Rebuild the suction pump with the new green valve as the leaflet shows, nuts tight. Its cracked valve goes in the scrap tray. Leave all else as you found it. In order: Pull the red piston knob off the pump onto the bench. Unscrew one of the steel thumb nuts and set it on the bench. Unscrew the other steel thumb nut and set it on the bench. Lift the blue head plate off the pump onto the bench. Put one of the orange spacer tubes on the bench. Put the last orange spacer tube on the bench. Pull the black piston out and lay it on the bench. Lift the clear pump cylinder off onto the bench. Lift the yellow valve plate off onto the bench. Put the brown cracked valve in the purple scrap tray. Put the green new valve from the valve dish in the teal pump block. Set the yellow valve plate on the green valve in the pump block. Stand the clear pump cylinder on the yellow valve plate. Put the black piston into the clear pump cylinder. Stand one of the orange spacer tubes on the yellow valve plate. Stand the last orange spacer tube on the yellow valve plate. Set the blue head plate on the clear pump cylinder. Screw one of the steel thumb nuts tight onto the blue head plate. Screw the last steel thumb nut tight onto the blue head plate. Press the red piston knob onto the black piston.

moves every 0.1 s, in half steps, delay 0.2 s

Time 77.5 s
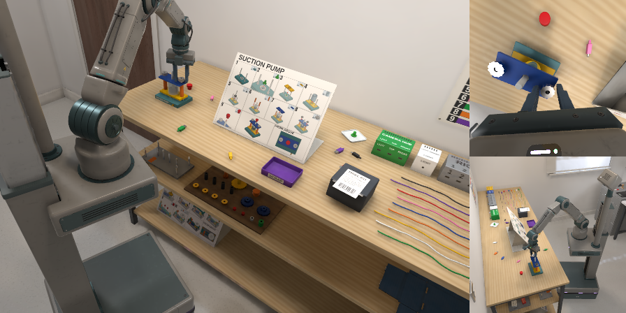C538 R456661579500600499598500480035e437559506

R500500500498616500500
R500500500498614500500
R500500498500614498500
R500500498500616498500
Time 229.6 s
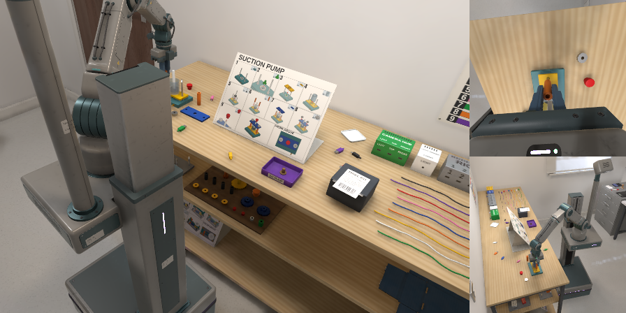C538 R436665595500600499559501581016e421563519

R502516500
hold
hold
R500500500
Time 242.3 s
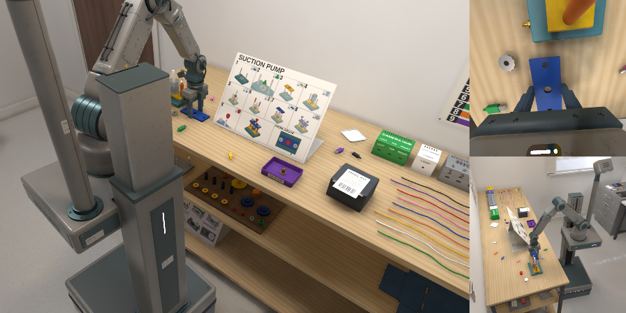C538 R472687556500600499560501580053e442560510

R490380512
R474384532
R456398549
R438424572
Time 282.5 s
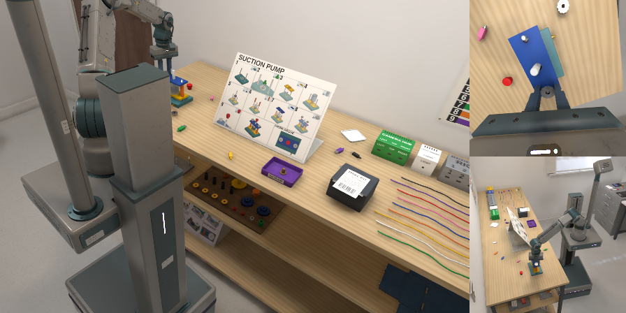C538 R436662594500600499420499440026e403566522

hold
hold
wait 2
R500482500
R500462500500496500500
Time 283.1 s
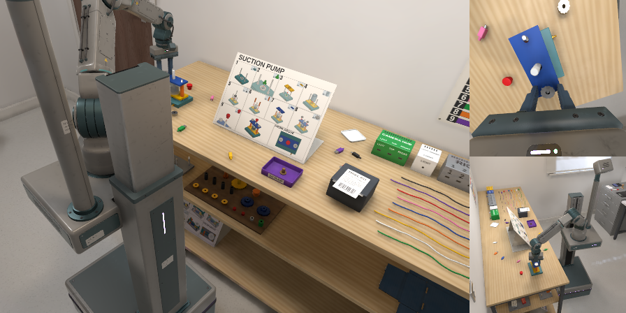C538 R436662594500600499420499440038e403566522

R500442498500482500500
R503436493500462500500
R508446477500430502500
R514462460500404502504
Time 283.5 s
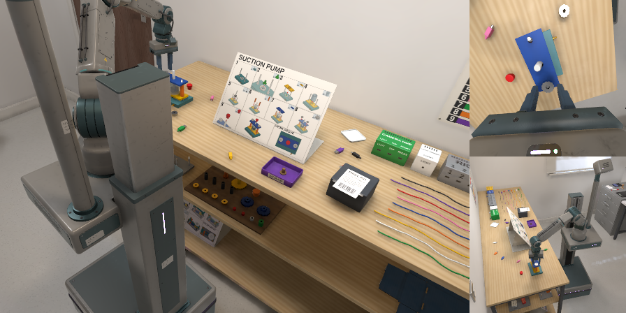C538 R436655594500600499424499435038e404563520

R520488447502398500500
R521510441502402500500
R522522439500410500500
R521524441500418500500
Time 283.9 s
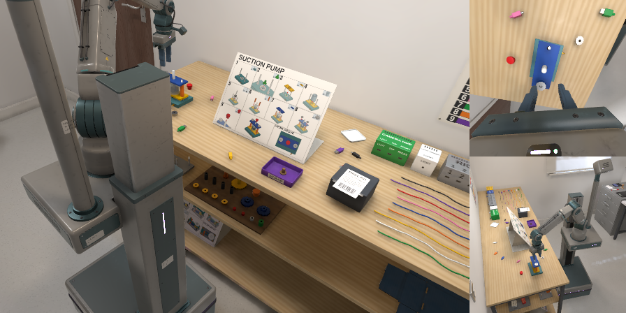C538 R439647587499600499477499403042e409555511

R519524441500422500500
R519524441500422500500
R521524441500422500500
R523524441500420502500
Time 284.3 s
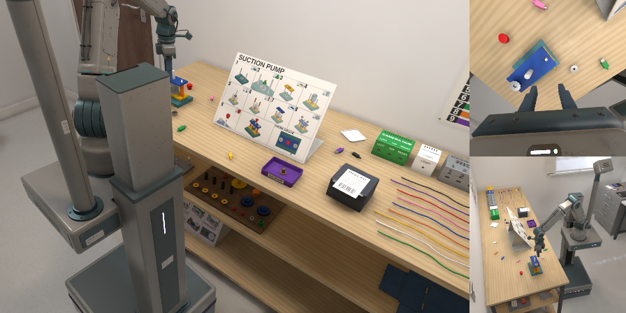C538 R444652574500600499539500408042e415549503

R521528441500408502500
R519532444500398500500
R517540452500408500500
R513550462500424500500
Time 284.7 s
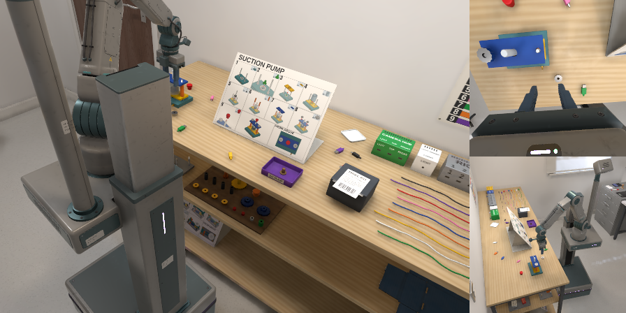C538 R448657561499600499586501449042e421546497

R508560477500438500500
R504564491500450500500
R501556496500472500500
R500544500500490500500
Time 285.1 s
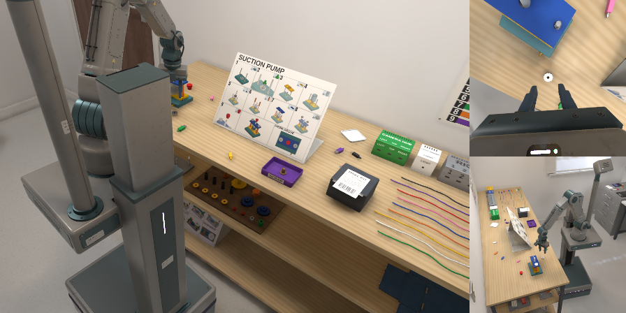C538 R451668553499600499600501506042e426547497

R500530500
R500518500
R500508500e510504502
R500504500
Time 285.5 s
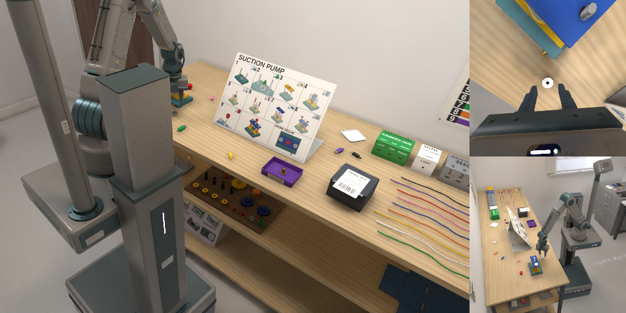C538 R451678552499600499598501520042e429551502

hold
hold
hold
hold
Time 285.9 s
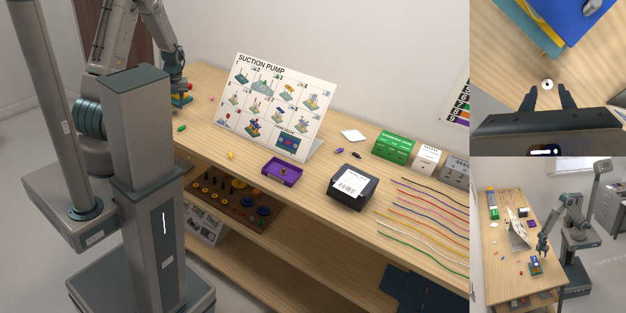C538 R451679552499600499598501519042e431551503

R500520500
R500538500
R500538500
R500526500
R498516500
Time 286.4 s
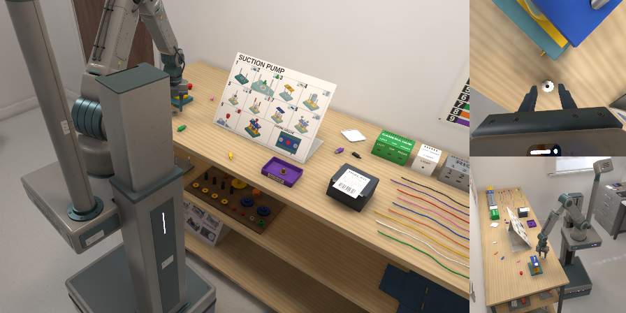C538 R451683552499600499598501519042e432553505

R500508500
hold
hold
R500500500500500500460
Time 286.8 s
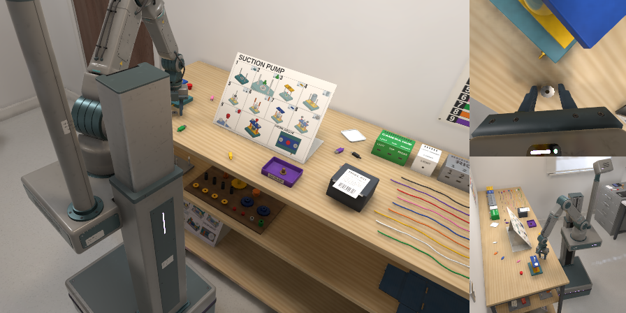C538 R451687553499600499598501519042e433555508

R500500500500500500460
R500500500500500500472
hold
hold
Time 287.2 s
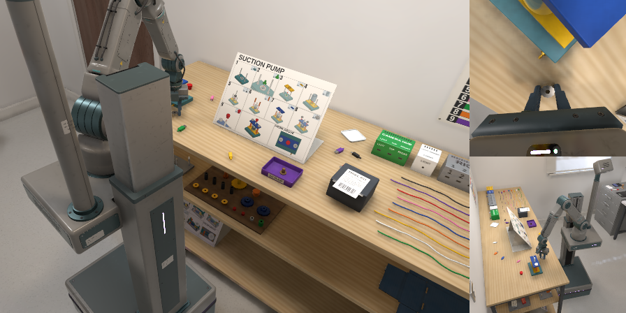C538 R451687552499600499598501519027e433555508

hold
R500480500500482500500
R500458502500462500500
R501442504502440500500
R502438509500424500500
R504438513500418500500
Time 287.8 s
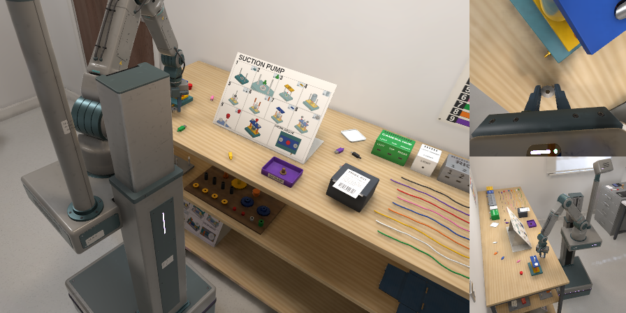C538 R451682553499600499593501538027e433553505

R503438519500416502500
R505442525500408502500
R506444532502398500500
R507448538502390500500
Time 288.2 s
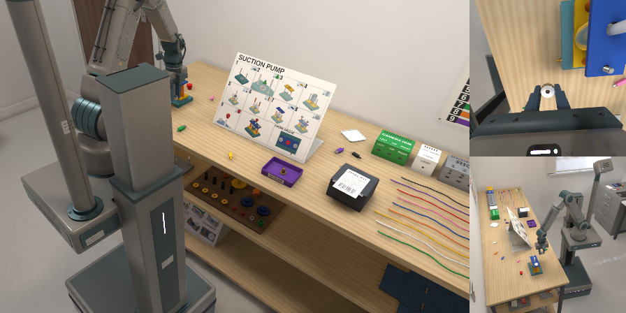C538 R452668556499600498552502585027e435548497

R509450540502388502500
R508456544500396502500
R510458547500404500500
R509458550502408500500
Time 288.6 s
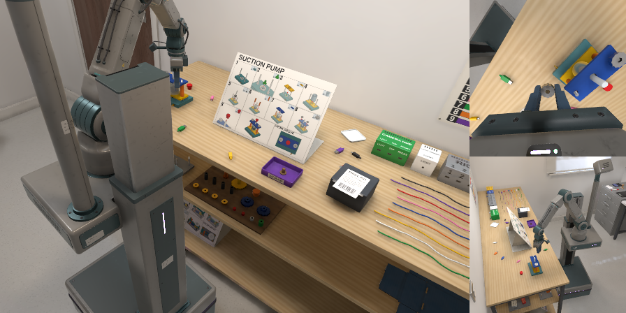C538 R453657564499600499474501597027e439548494

R509462549502406502500
R510468547502400502500
R508478544502398500500e546530517
R505496527500424500500e549530511
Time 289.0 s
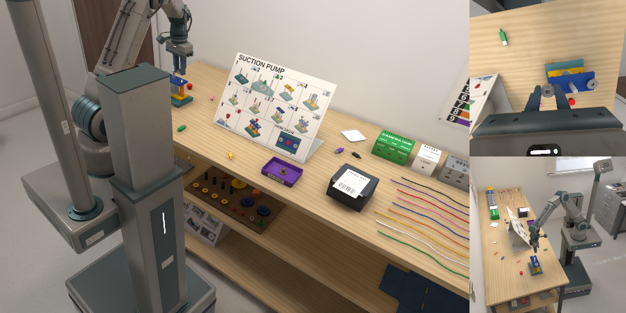C538 R455648575499600499417500556027e445552496

R504512511500458500500e542524504
R500514502502482500500e527516499
R498508500e514510499
Re508504500
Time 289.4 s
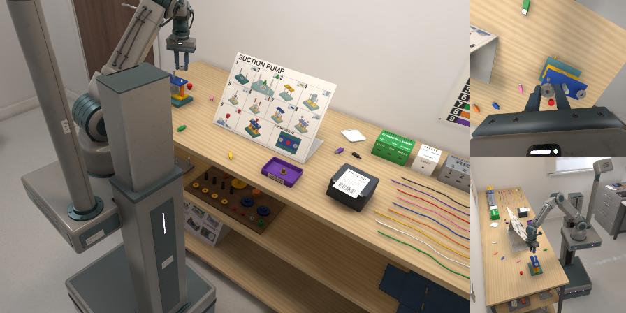C538 R457648580500600499401500512027e454558499

hold
hold
hold
hold
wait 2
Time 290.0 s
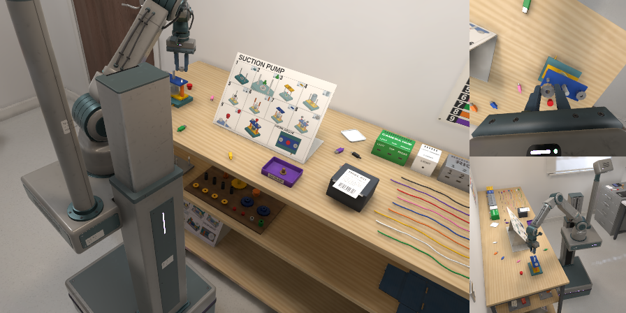C538 R456649580500600499401500511027e457559498

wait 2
R500512500e511510504
R500526500e521518506
R500534498e519518508
R500532500
R498526500
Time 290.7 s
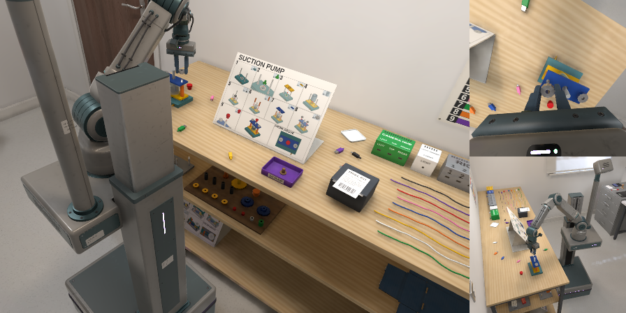C538 R456653580500600499401500511027e459561499

R500520500
R500514500
R500510500
R500510500
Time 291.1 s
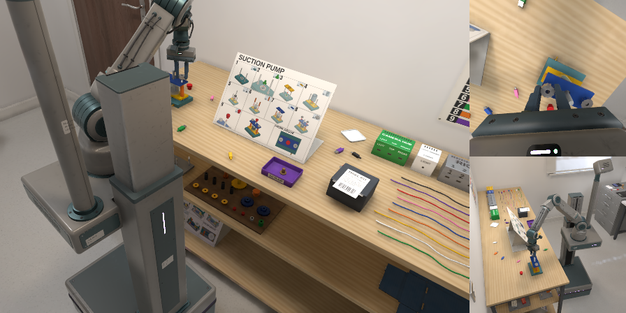C538 R456658580500600499401500511027e460563500

R500512500
R500508500
hold
hold
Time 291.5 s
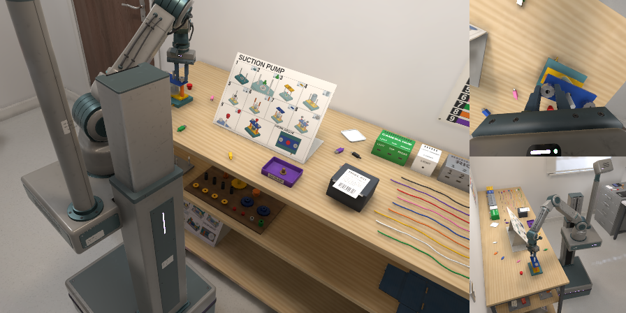C538 R456660580500600499401500511027e461564501

R502502500500550500500
R502502500498598500500
R502502500498616500500
R502502500498618498500
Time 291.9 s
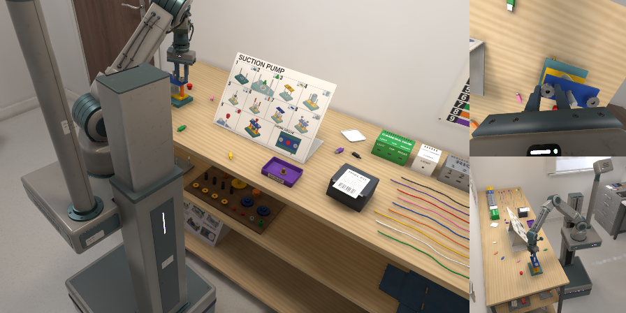C538 R456660580499600499406500535027e460563502

R502502500498620498500
R502502500498620498500
R502502500498618498500e470492511
R502502500498618498500
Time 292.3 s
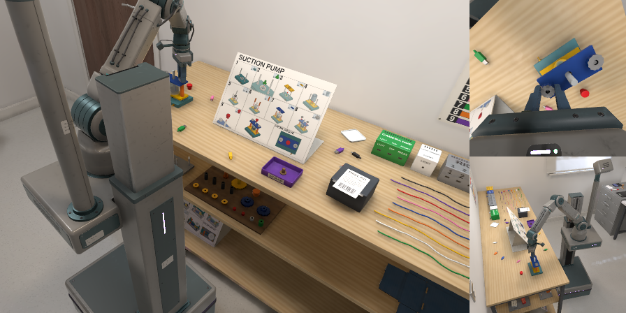C538 R456660580499600499468500595027e452559503

R502502500498618500500
R502502500496618499500
R502502500496618499500
R502502500498618500500
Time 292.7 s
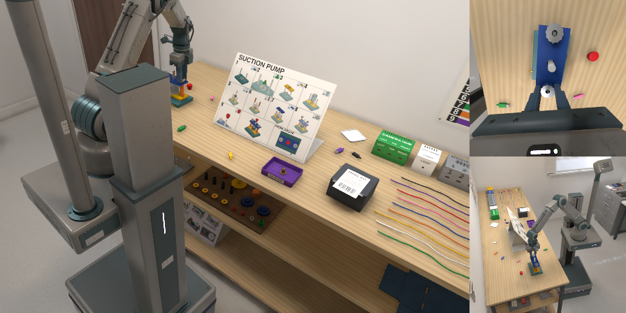C538 R456661580499600500553501585027e445557505

R502502500498618500500
R502502500498618500500
R502502500498618500500
R502502500498618500500e473500511
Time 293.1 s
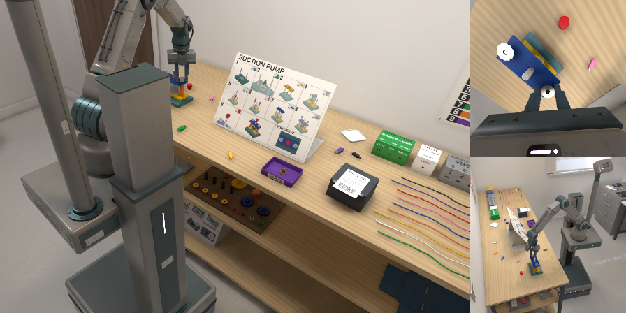C538 R456661579499600499599501513027e437556507

R502502500498618500500
R502502500498618498500
R500502500498620498500
R500502500498620500500
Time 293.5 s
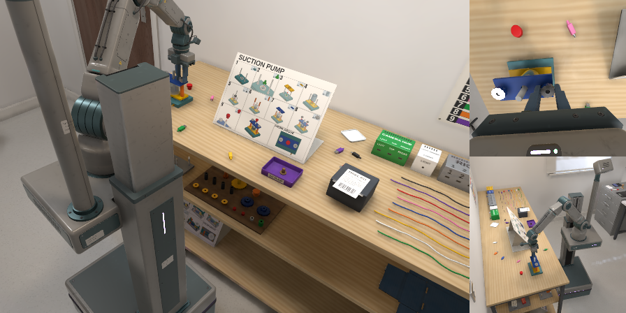C538 R456661579499600499573500432027e431556509

R500502500496618499500
R500504500496618499500e473508515
R502504500498618500500
R502504500498618500500
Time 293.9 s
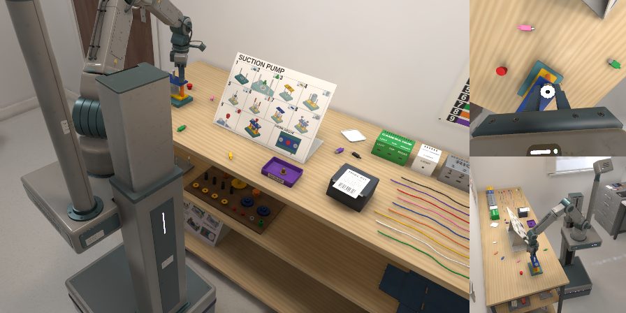C538 R456661580499600499493499400027e423556512

R502504502496618499500
R500504502496618499500
R500504502498618500500
R502504502498618500500
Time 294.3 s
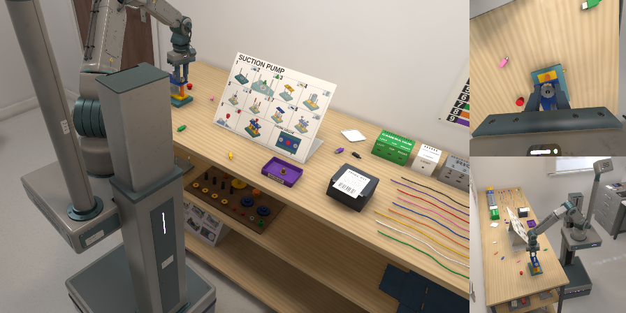C538 R456661580499600499418499442027e417558515

R502504502498616500500
R502504502498608500500e473516513
R502504502498570498500
hold
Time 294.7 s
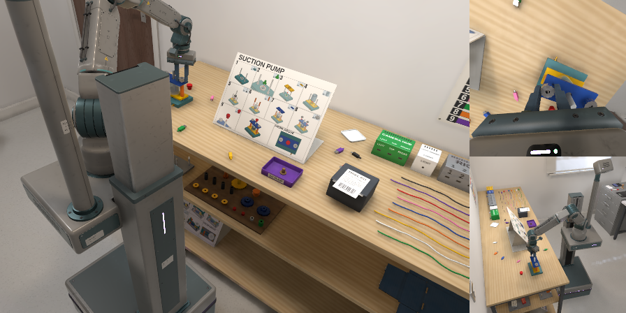C538 R456661580499600499403499525027e409561518

hold
hold
R500500500500500500500
hold
hold
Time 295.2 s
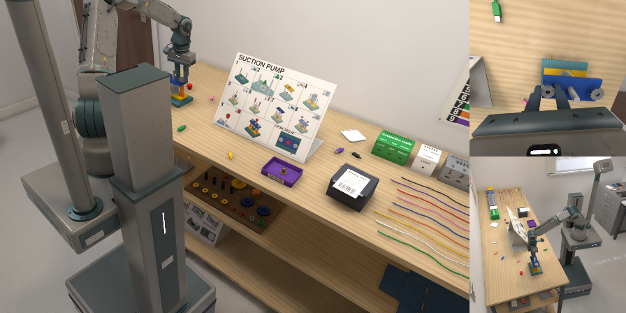C538 R456661580499600499411500545027e407562519

hold
R500500500500498500510
R500500500500500500508
R500500500500500500500
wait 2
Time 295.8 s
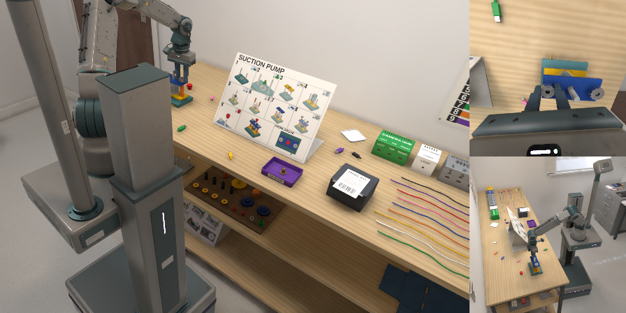C538 R456661580499600499411500545027e407562519

hold
R500502500500480500500
R500502502500436500500
R500502502500398500500
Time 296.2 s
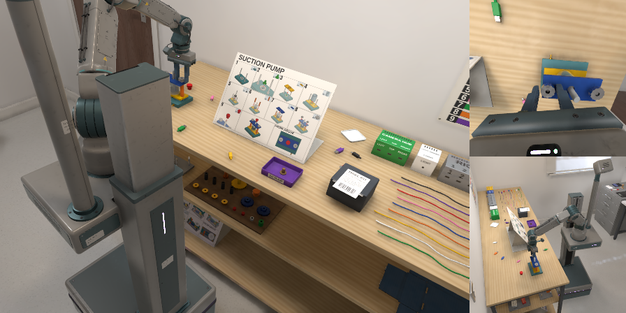C538 R456661580499600499410500544035e407562519

R502500500502384500500
R500498500502382502500
R500498500502382502500
R500500500502382500500
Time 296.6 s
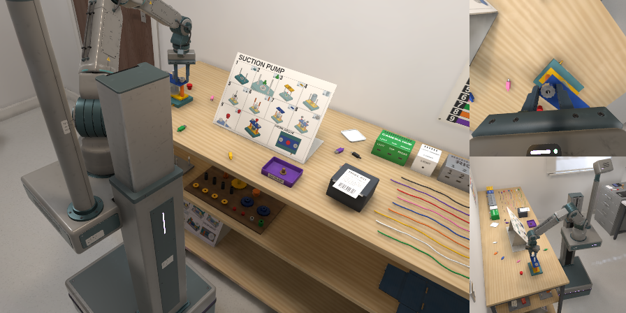C538 R456661580500600499404499471035e412560517

R500500498502382500500
R500500500500382502500
R500500500500384502500e539494487
R500498500502384500500
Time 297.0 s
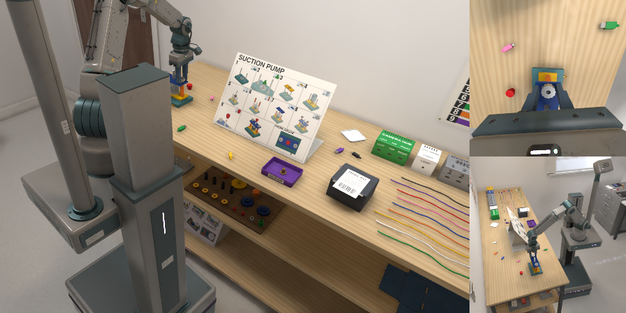C538 R456661580500600499462499408035e419558514

R500498498502382500500
R500500500500382500500
R500500500500382502500
R500498500502382502500
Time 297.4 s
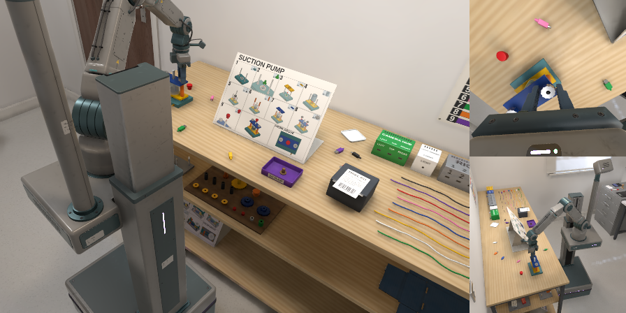C538 R456661580500600499547499412035e426556511

R500498500502382502500
R500500500500382500500
R500500500500382500500
R500500498502384500500e537502487
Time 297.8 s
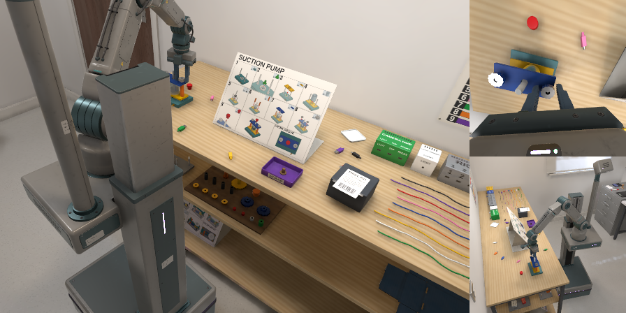C538 R456661580499600499598501481035e433556509

R500500498502384502500
R500500498500382502500
R498500500500382500500
R500500500502382500500
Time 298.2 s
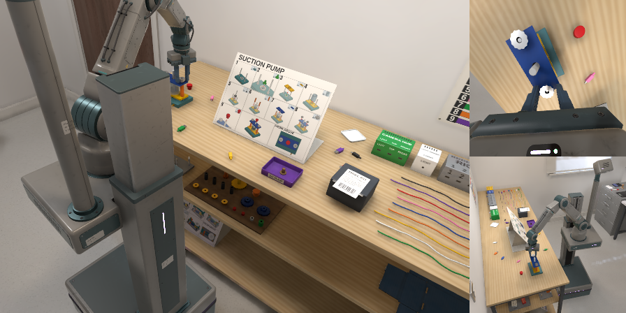C538 R457661580499600499577501563035e440557507

R500500500502382502500
R500500500502382502500
R500500500502382500500e539512489
R500500498500382500500
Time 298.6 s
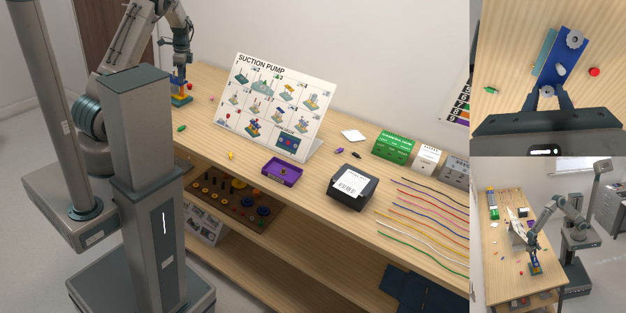C538 R456661580499600499500501600035e447558505

R500500500500384500500
R500500502502382502500
R500500500502382502500
R502498498502402502500
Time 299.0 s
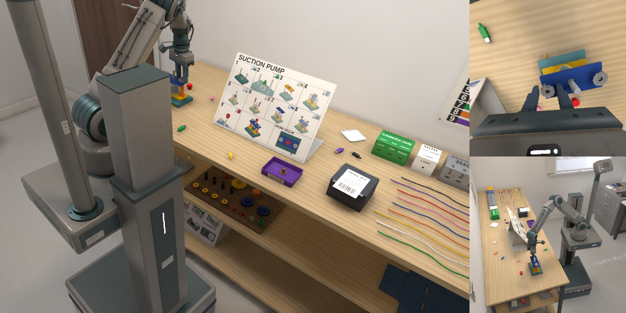C538 R456661580500600499423501563035e454561503

R498500500500446500500
R498500500
hold
hold
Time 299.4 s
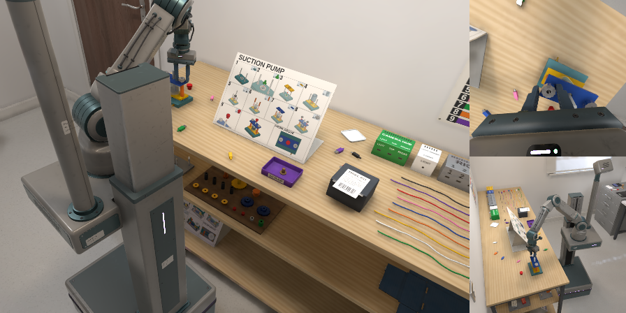C538 R456661580500600499401500511035e460564501

R500500500500500500465
R500500500
hold
hold
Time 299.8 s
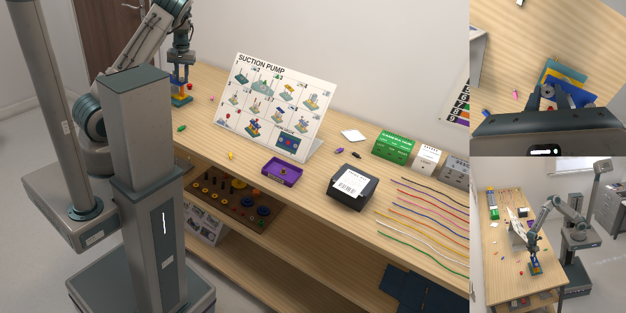C538 R456661580500600499401500511027e460564502

R500500500500518500500
R500500500500564500500
R500500500498602500500
R500500500498616500500e470486509
R500500500498618498500
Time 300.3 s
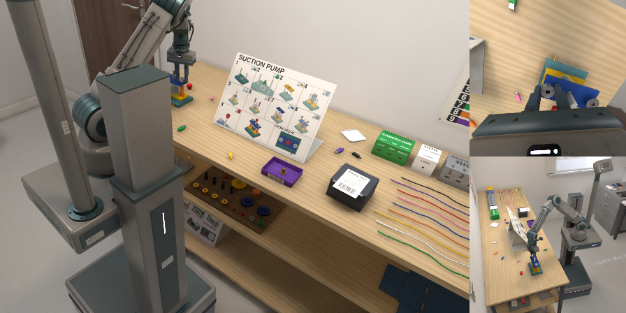C538 R456661580499600499405500532027e458563502

R500500500498618498500
R500500500498618498500
R500500500498618498500
R500500500496618497500
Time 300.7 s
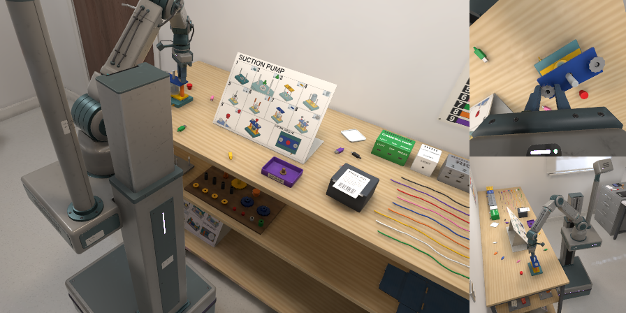C538 R456661580499600499464500593027e451559503

R500500500496618499500
R500500502498618500500e473496511
R500500502498618500500
R500502502498618500500
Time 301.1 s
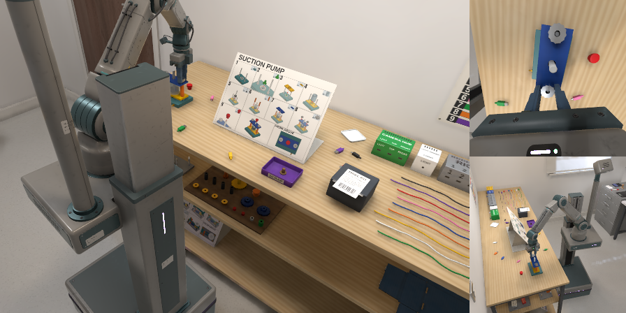C538 R456661580499600499549501587027e443557506

R500502502498616500500
R500502502498616500500
R500502502498618500500
R500502502498618500500
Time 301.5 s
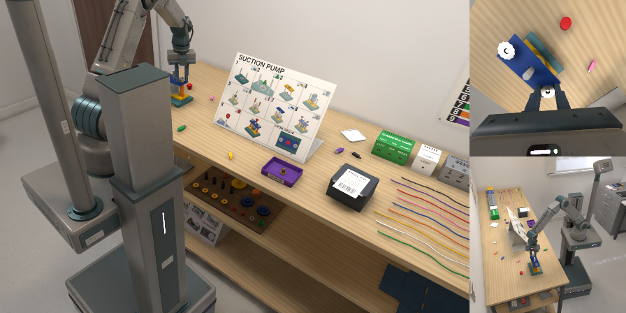C538 R456661580500600499598500518027e436556508

R502502502498618500500
R502502502498618500500e476504510
R502502502498618498500
R502502502498618498500
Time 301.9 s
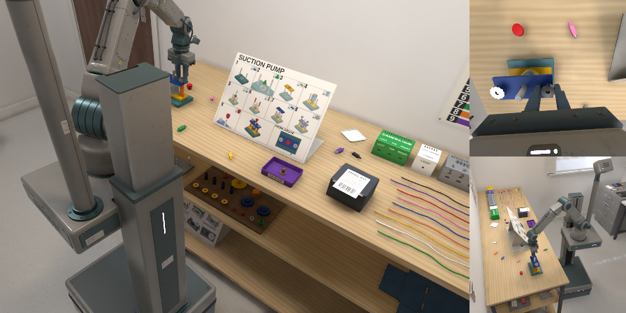C538 R456661580499600499576500435027e429556510

R502502502498618498500
R500502502498618498500
R500502502498618498500
R500502502498618500500
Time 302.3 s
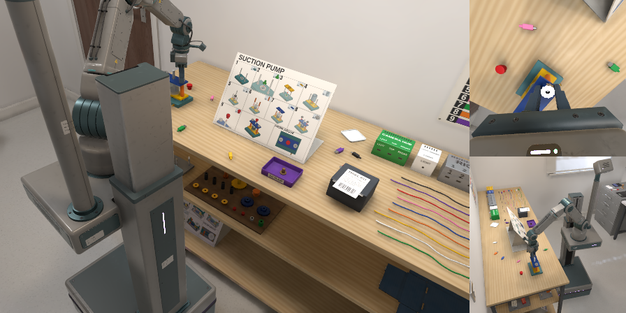C538 R456661580499600499498499400027e423557512

R500502502498618500500
R500502502498618500500
R500504502498618500500e473514515
R500504502498618500500
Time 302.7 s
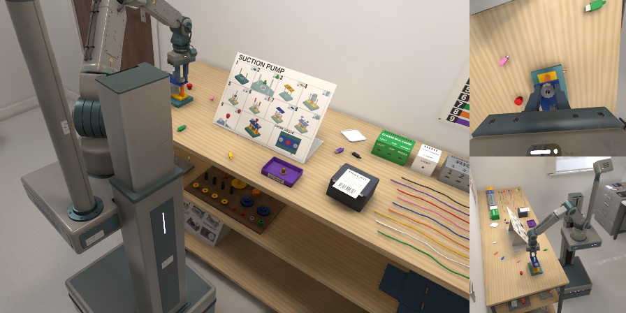C538 R456661580499600500421499439027e415559515

R500504500498618500500
R500504502498598500500
R500504502498554500500
hold
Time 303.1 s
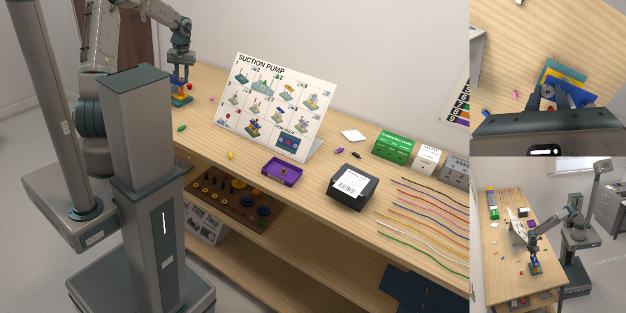C538 R456661580500600500403500522027e409561518

hold
R500500500500500500500
hold
hold
